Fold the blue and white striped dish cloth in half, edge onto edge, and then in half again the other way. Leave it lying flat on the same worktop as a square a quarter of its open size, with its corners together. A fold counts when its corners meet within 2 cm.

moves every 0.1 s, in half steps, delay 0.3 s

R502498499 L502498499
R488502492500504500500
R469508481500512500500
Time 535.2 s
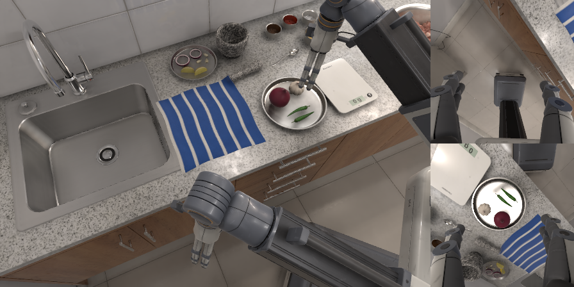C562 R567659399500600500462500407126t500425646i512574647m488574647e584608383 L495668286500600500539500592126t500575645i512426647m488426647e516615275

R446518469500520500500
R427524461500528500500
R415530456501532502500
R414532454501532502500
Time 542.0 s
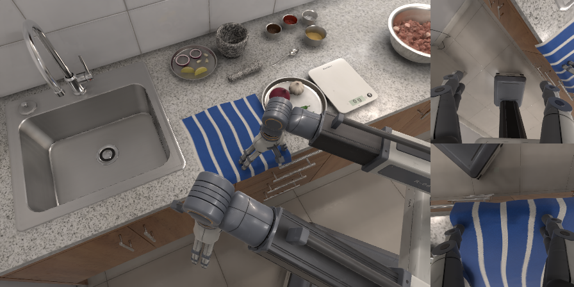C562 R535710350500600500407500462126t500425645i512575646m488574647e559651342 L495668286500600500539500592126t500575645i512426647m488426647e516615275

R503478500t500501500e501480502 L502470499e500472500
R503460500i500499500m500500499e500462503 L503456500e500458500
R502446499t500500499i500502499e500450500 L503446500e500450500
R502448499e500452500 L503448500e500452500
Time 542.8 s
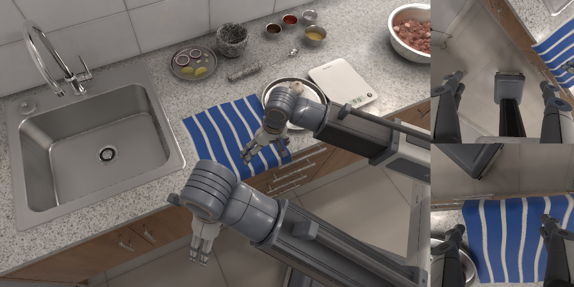C562 R535699350500600500407500462126t500426645i512573647m488573646e559641342 L495656286500600500539500592126t500575645i512426647m488426647e516605275

R502472499e500472500 L503472497e502472499
hold
hold
hold
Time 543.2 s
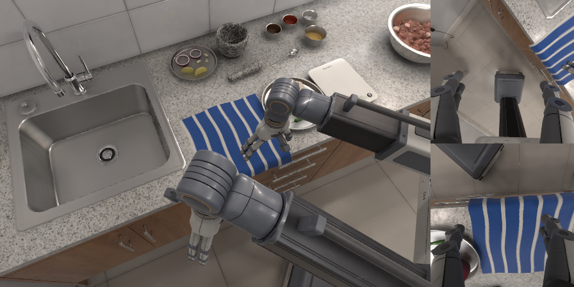C562 R535691350500600500407500462126t500425646i512573647m488574647e559633342 L495649286500600500539500592126t500575645i512426647m488426647e516597275

hold
hold
R495496507t500505500i500496500m500495500 L508504516500506500500t500495500i500505500m500505500
R487496516t500512500i500489500m500488500 L517512533501510502500t500488500i500512500m500512500
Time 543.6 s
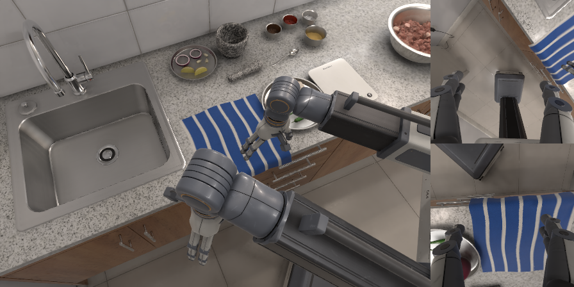C562 R535691350500600500407500462126t500425646i512573647m488574647e559631342 L495648286500600500539500592126t500575645i512426647m488426647e516596275

R479498525501500502500t500512500i500489500m500488500 L525520549501516502500t500488500i500512500m500512500
R474500529t500510499i500490499m500489499 L530524558501520502500t500490500i500511500m500511500
R471500531503500503500t500507499i500490499m500489499 L530528566501522502500t500493500i500511500m500511500
R470500532t500506500i500490500m500488500 L530530566501522502500t500495500i500511500m500511500
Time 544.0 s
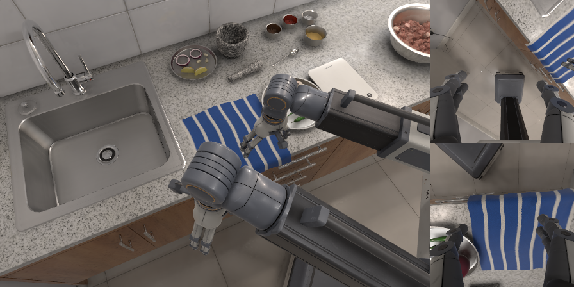C562 R533691353500600500407500462115t500433646i512566647m488565647e558631343 L497650291499600501544500590115t500567646i512434647m488434647e517597278

R473500533504500502500t500505500i500489500m500487500 L531532563500522500500t500495500i500511500m500511500
R473500533t500506500i500488500m500487500 L531532563501522502500t500494500i500511500m500511500
R471500531t500508500i500489500m500488500 L531534563501522502500t500492500i500511500m500511500
R470500532503500503500t500509500i500488500m500488500 L531534563501522502500t500492500i500511500m500511500
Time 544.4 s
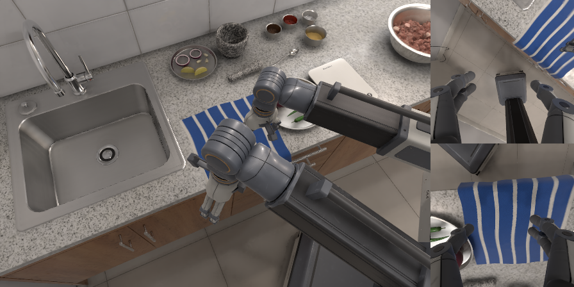C562 R527691359499600501407499462093t500442645i512554647m488552646e552631349 L503657304499600501558500582093t500558646i512448647m488448647e523602289

R471500531t500509500i500488500m500488500 L529536561501522502500t500491500i500512500m500512500
R473500533503500503500t500509500i500488500m500488500 L528538560501522502500t500491500i500512500m500512500
R473500533t500509500i500488500m500489500 L528540560501522502500t500491500i500512500m500512500
R471500531504500502500t500510500i500494500m500495500 L527542558501522502500t500491500i500506500m500506500
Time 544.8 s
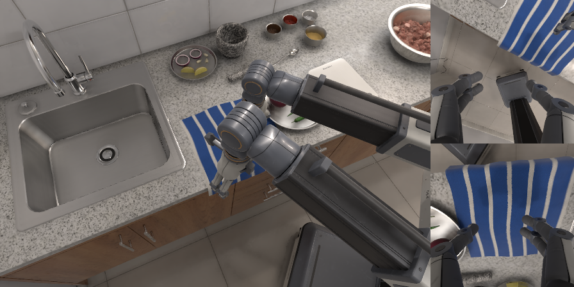C562 R520692367497600503407499462070t500451646i512540647m488537646e546632354 L509665318498600501570500571072t500549646i512460647m488460647e528609300

R471500531t500512500i500495500m500496500 L527544555501522502500t500489500i500506500m500506500
R471500531t500512500i500496500 L526548551503522500500t500488500
R471500531503502503500t500502500m500498500 L524554548503522500500t500495499i500502499m500502499
R473502530t500511497i500488497m500490498 L521558542501520502500t500492498i500508498m500508498
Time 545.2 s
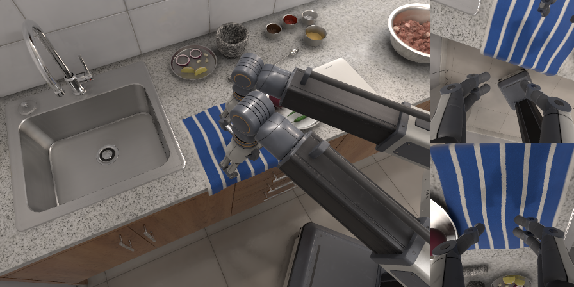C562 R513693374497600505407499462048t500463646i512528647m488526646e540632360 L514674331497600502581501559050t500539646i512472647m488472647e533616311

R476502527t500503500i500498500m500499500 L518556532501520502500t500496500i500501500m500501500
R478502523501500502500t500513497i500492498m500492498 L512550521501518502500t500492498i500505499m500505499
R483502517t500500501i500505501m500505501 L507540512500512500500t500484495i500510497m500510497
R490502510503500500500i500504501m500504501 L504528505500508500500t500500501i500498500m500498500
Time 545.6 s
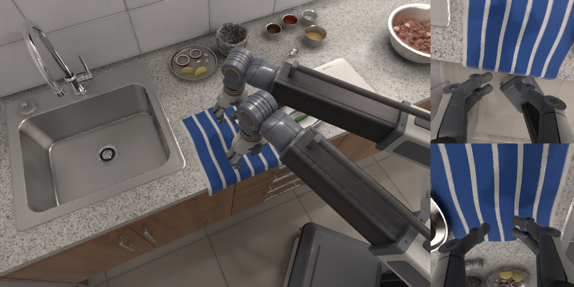C562 R507694381496600506407498463031t500473644i512521646m488521646e534633366 L519686341497600503589501545034t500528645i512477646m488477646e537626320

R497500505 L502512499t500504502
R500498500501500502500
L502498499i500496501m500496501
hold
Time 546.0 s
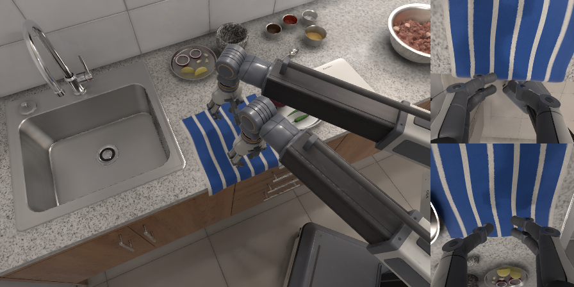C562 R504695384495600507407498463030t500476645i512523646m488523646e530634369 L520695343497600503593501538022t500520644i512481645m488481645e538634322

hold
hold
L502494496
hold
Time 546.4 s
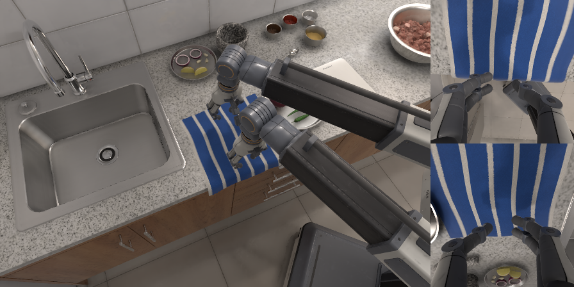C562 R504695384495600507407498463032t500475645i512524647m488524647e530634369 L520695343497600503593501538032t500525645i512476646m488476646e538635322

hold
hold
R500500497 L503500500
R502522499500498500500 L505520503501500502500
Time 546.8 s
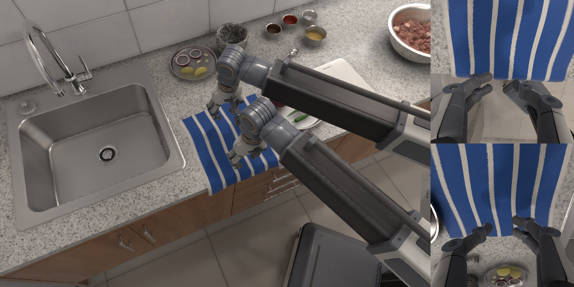C562 R504695384495600507407498463032t500475645i512524647m488524647e530634369 L520695343497600503593501538032t500525645i512476646m488476646e538635322

R501544502 L508542506
R501552504501498502500 L509550508503500500500
R501546504 L509544508
R503538503501498502500 L508536504
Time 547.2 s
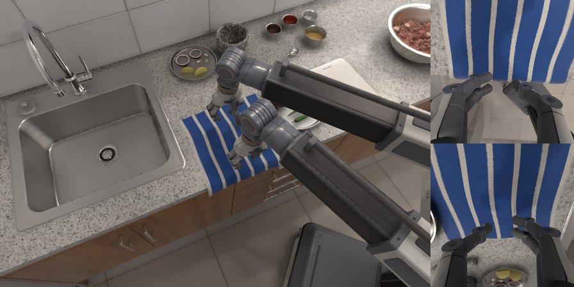C562 R504698384495600507407498462032t500475645i512524647m488524647e530636369 L521698344497600504593502538032t500525645i512476646m488476646e539636322

R503528500 L504528502
R502516499 L502518499
R500508497 L502508499
L502506499
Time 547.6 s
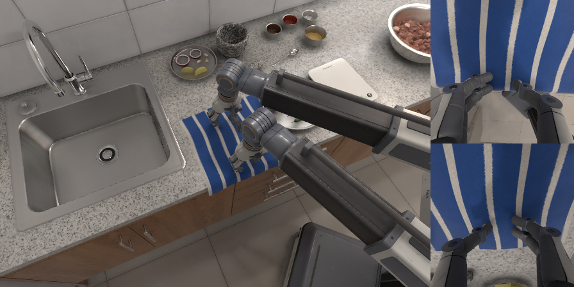C562 R503708385494600508408497461032t500475645i512524647m488524647e531645370 L522707345497600505593501538032t500525645i512476646m488476646e540645323

Ri500501500 Lt500501500
Rt500499501
hold
hold
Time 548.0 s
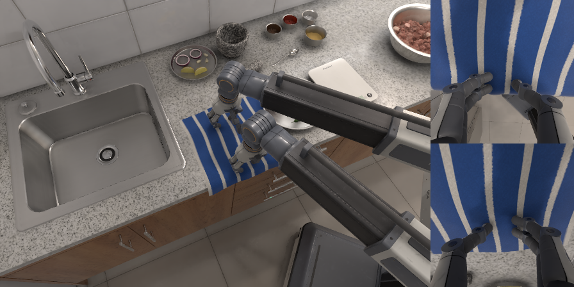C562 R504709385494599508408497461032t500475645i512524646m488524647e531647370 L522709345497600505593501538032t500525645i512476646m488475646e540647323

hold
R499506498500500500500t500504500i500496500m500495500 Lt500496501i500504501m500504501
Li500504500
Ri500496500m500495500 Li500505500
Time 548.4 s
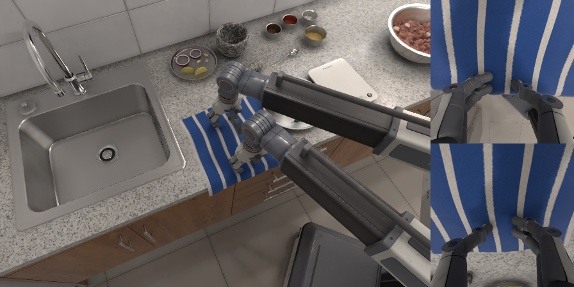C562 R504709385494599508408497461032t500475645i512524646m488524647e530647370 L522709345497600505593501538032t500525645i512476646m488475646e540647323

R502506499t500504500i500496500m500495500 Lt500495500i500506500m500505500
Rt500504500i500496500m500495500 Lt500494500m500505500
Rm500495500 Lt500494500i500505500m500505500
Rt500504501i500496501m500495500 Lt500495500i500506500m500505500
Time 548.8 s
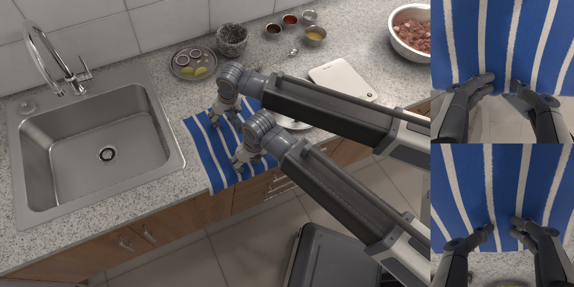C562 R503709385494599508408498461025t500478645i512521646m488519647e530647370 L522709345497600505593501538026t500522646i512480647m488478647e540647323

Rm500495500 Lt500495500i500506500m500505500
Rt500504501i500496501m500495500 Lt500495500i500506500m500504500
Rt500505500i500495500m500495500 Lt500495500i500506500m500504501
Rt500505500i500495500m500495500 Lt500495500i500506500m500504501
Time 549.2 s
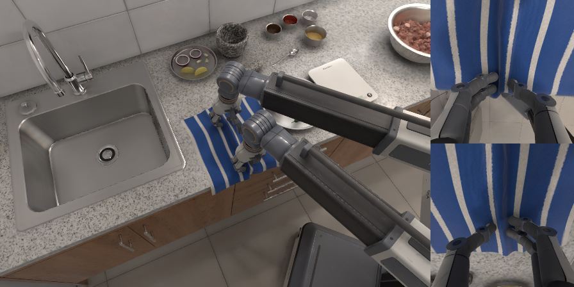C562 R504709385494599508408497461017t500482645i512518646m488513647e530647370 L522709346497600505593501538015t500517646i512486647m488484646e540647323

Rt500505500i500495500m500495500 Lt500495500i500506499m500504500
Rt500505500i500495500m500495500 Lt500495500i500506499m500505500
R500506500t500505500i500496500m500494500 Lt500495500i500506500m500504500
Rt500504500i500496500m500494499 Lt500495500i500505500m500504500
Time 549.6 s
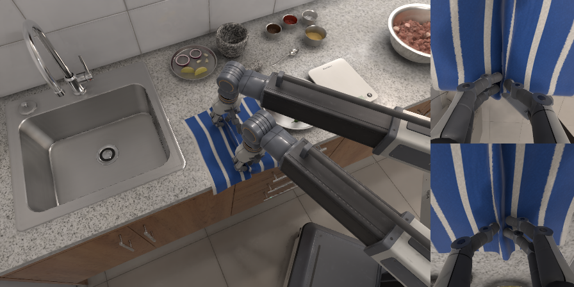C562 R504709385494599508408497461006t500487645i512513646m488508647e530647370 L522709345497600505593501538003t500511645i512492647m488488646e540647323

Rt500504500i500496500m500495499 Lt500501500m500504500
Rt500499500m500496499 Lt500501500i500503499m500505500
Rt500499500i500496500 Lm500505500
Ri500496501 Li500502499m500505500
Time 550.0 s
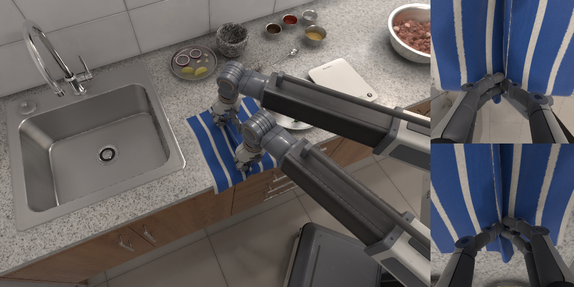C562 R504709385494599508408497461000t500491645i512509646m488504648e530647370 L522709345497600505593501538000t500508646i512495648m488492647e540647323

Ri500496500 Lt500499500i500503499m500503500
Ri500496500 Lt500493497i500507497m500504498
Ri500499500 Lt500487494i500511495m500508496
Rt500507497i500496498m500493497 Lt500483492i500514493m500511494
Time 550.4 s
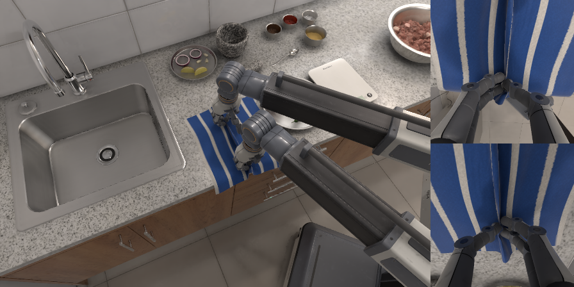C562 R503709385494599508408497461000t500490646i512505646m488503648e530647370 L522709345497600505593501538000t500509646i512496648m488496647e540647323

Rt500512494i500492496m500489494
Rt500516493i500489495m500486493
Rt500515493
hold
